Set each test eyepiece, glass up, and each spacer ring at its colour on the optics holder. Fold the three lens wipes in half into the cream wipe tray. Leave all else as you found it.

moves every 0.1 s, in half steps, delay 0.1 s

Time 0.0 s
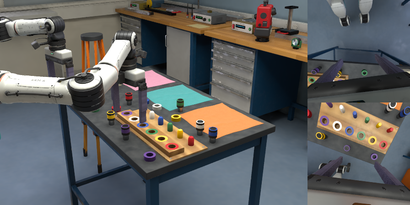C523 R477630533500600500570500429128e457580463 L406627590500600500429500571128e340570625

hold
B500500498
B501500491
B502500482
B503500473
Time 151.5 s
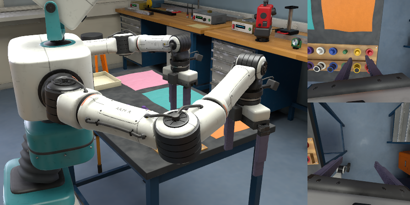C523 R559630458500600500535500406128e512580402 L520636551501600500568500426052e467581604

L451502556501498502503
L451502558
L453500557501498502504
L453500557
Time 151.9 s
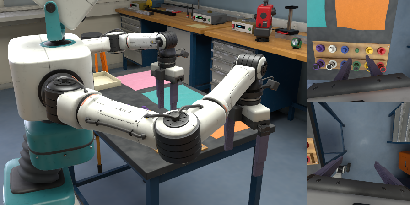C523 R559630458500600500535500406128e512580402 L509636563501600500569500427056e457583616

L451500556501498502500
L451500556
L451500558499498503503
L451500558
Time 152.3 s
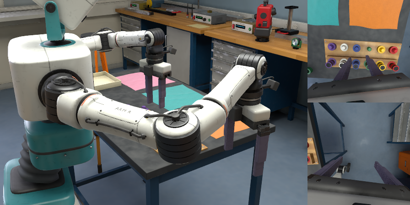C523 R559630458500600500535500406128e512580402 L499636574501600500569500428059e447583623

L453500555501498502500
L453500555
L451500558
L451500558500498500500
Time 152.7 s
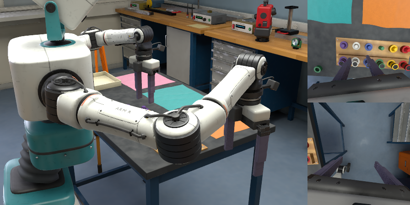C523 R559630458500600500535500406128e512580402 L487636588500600500570500429059e428583632

L451500556500498500504
L450500554501498502500
L449500552501498502505
L444500547
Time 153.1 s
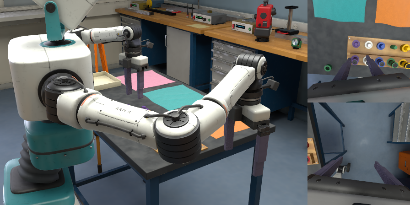C523 R559630458500600500535500406128e512580402 L476636600500600500571500430064e411582636

L438500541501498502500
L433500534
L432500530500498500500
L432500530500498500500
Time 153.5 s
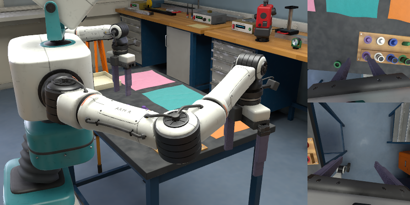C523 R559630458500600500535500406128e512580402 L461636608500600500572500431064e392580635

L432500530501498502500
L432500530501498502500
L432500530
L432500530500498500500
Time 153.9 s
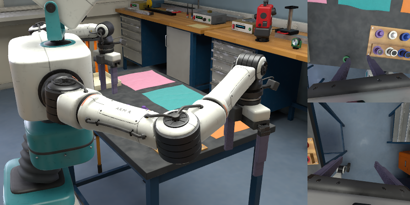C523 R559630458500600500535500406128e512580402 L446636615500600500573500432064e373576629

L434502530e426490461
L439516526
L447530523
L465542515
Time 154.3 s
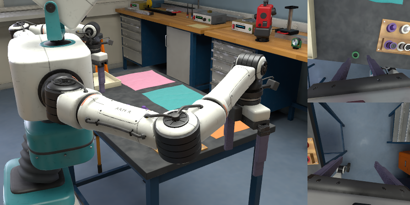C523 R559630458500600500535500406128e512580402 L433640620500600500574500432064e357573620

L485548507
L497540503
L500526500
L502514499
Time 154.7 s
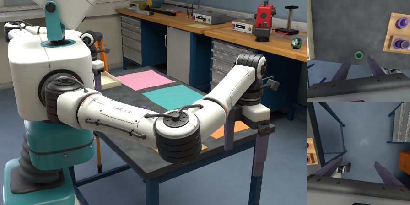C523 R559630458500600500535500406128e512580402 L431648621500600500574500432064e356572619

hold
L500500500
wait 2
L500506500
L500516500
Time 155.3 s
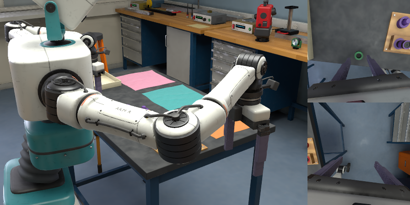C523 R559630458500600500535500406128e512580402 L431649621500600500574500432064e356572619

L500528500
L500538500
L500540500
L500540500
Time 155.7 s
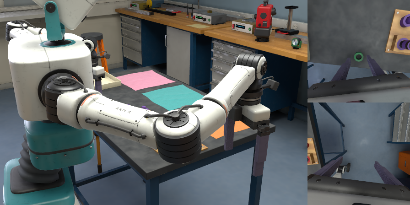C523 R559630458500600500535500406128e512580402 L431656621500600500574500432064e358572620

L500530500
L500520500
L500510500500500500500
hold
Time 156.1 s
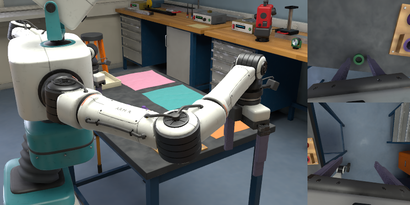C523 R559630458500600500535500406128e512580402 L431661621500600500574500432064e359572621

hold
L500500500500500500494
hold
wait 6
L500500500500500500494
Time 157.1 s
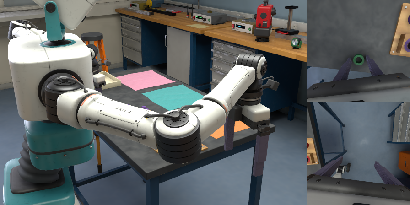C523 R559630458500600500535500406128e512580402 L431662621500600500574500432058e359572621

hold
L500500500500500500494
hold
L500500500500500500494
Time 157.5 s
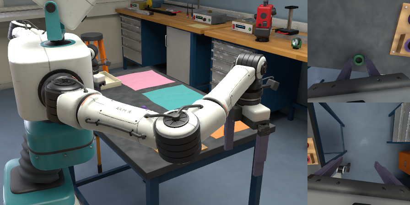C523 R559630458500600500535500406128e512580402 L431662621500600500574500432046e359572621

hold
L500500500500500500494
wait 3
L500488500e492508496
L500476500
